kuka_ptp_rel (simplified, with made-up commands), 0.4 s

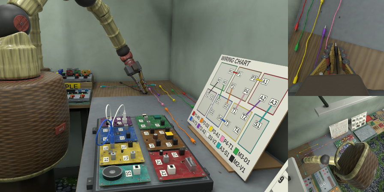R joints -76 44 40 54 -45 53 156, 351 640 824, 54 -14 -83, -66 -69 -31, 11. Torso joints 256. Base. Camera 711 -701 1160, -25 93 -26, 96 26 1

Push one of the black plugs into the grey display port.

PTP_REL {A1 -0.42, A2 -2.67, A3 -0.22, A4 1.38, A5 0.44, A6 1.42, A7 -0.70}
GRIP(8.0)
